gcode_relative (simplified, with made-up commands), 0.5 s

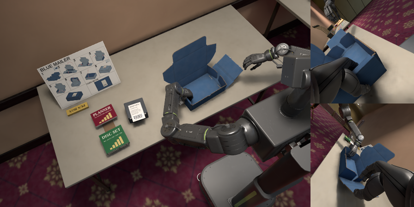R 467 -244 922, 17 28 -95, 39 86 32, 28, tips 13 19 105, 17 60 105, 3 60 105, -10 61 102, -23 62 92. L 513 142 791, -1 8 -100, -5 100 8, 23, tips 12 -22 104, 17 -59 105, 3 -55 105, -10 -53 102, -23 -53 92. Base. Camera -138 546 2112, 48 -15 -87, -43 -90 -9

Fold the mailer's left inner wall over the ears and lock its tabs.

T1 G91 G1 X25.0 Y103.2 Z8.2 A-4.8 B1.4 C5.0 S29.6
T2 G91 G1 X-0.4 Y0.0 Z-5.9 A0.1 B0.0 C-0.1 S1.5
T2 M100 (thumb) 1.8 -15.1 -5.1
T2 M100 (index) 0.0 8.3 -2.1
T2 M100 (middle) -0.1 3.4 -1.0
T2 M100 (ring) -0.1 1.4 -0.6
